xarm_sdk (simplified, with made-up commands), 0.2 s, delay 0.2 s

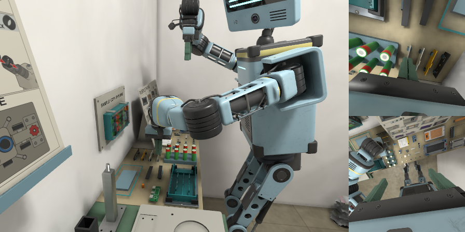R 365 21 446, 0 0 -100, 0 -100 0, 110. L 465 178 34, 0 0 -100, 100 4 0, 1. Base. Camera 299 942 458, 12 -94 -31, -99 -14 3
right.set_servo_cartesian([364.7, 20.8, 445.5, 180.0, 0.0, 0.0])
right.set_gripper_position(850)
left.set_servo_cartesian([464.7, 177.6, 33.7, 179.8, 0.0, 92.6])
left.set_gripper_position(7)
base.move(0.0, 0.0, 0.0)

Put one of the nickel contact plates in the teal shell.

right.set_servo_cartesian([364.5, 20.7, 445.7, 180.0, -0.1, 0.0])
left.set_servo_cartesian([450.9, 204.3, 96.8, 179.4, -0.7, 83.5])
left.set_gripper_position(0)
